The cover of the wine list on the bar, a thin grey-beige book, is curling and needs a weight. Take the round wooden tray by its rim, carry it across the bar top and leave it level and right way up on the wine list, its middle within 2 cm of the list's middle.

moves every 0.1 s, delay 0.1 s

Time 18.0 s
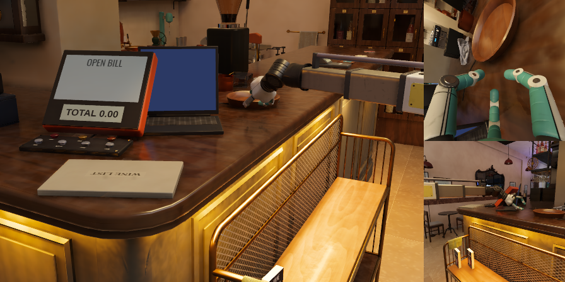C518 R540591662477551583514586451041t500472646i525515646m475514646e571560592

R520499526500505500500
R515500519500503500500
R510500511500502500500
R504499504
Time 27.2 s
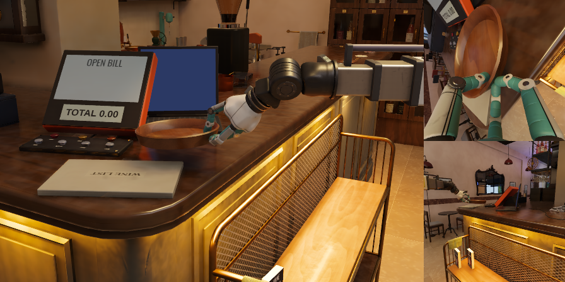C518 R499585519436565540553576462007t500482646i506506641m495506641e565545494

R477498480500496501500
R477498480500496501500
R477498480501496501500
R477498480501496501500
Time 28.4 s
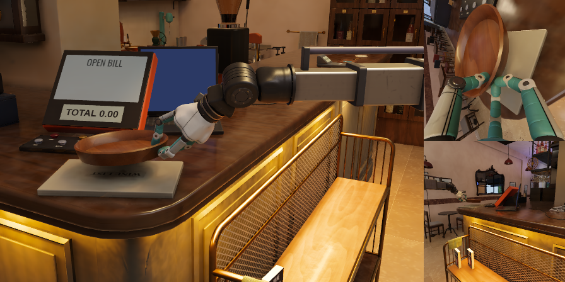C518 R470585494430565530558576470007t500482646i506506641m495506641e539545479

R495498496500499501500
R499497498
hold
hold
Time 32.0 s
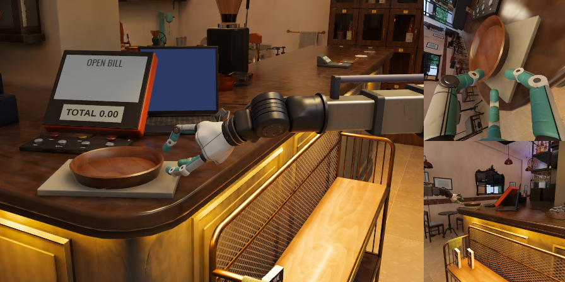C518 R481588487420549534544587477043t500471647i526515646m475515647e553558471

R535498484
R530499486
R522500489
R515500493
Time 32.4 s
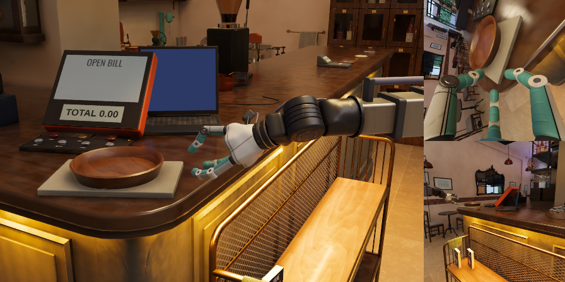C518 R495587481419548534542588478043t500471647i526515646m475515647e568558465

R508500496
hold
hold
hold
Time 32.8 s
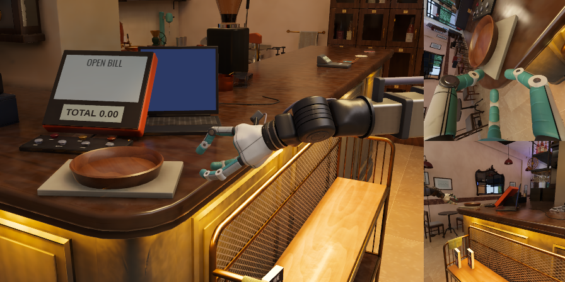C518 R498587479419548534542588478043t500471647i526515646m475515647e572558464

hold
hold
hold
hold
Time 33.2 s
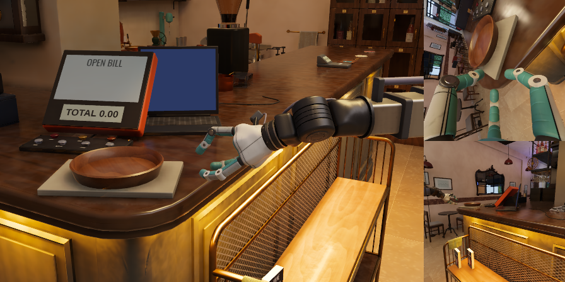C518 R498587479419548534542588478043t500471647i526515646m475515647e572558464

hold
hold
hold
hold
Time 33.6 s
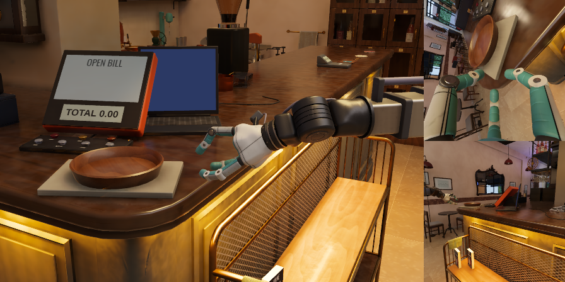C518 R498587479419548534542588478043t500471647i526515646m475515647e572558464

hold
hold
hold
hold
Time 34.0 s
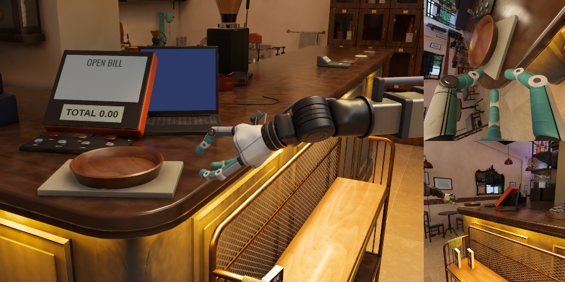C518 R498587479419548534542588478043t500471647i526515646m475515647e572558464

hold
hold
hold
hold
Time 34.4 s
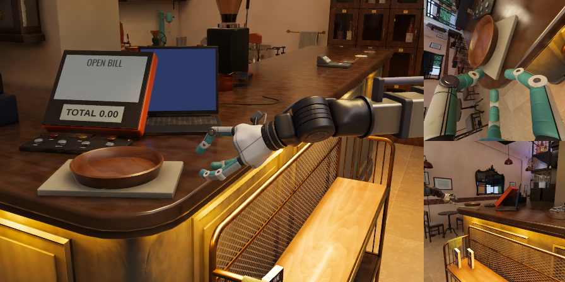C518 R498587479419548534542588478043t500471647i526515646m475515647e572558464

done
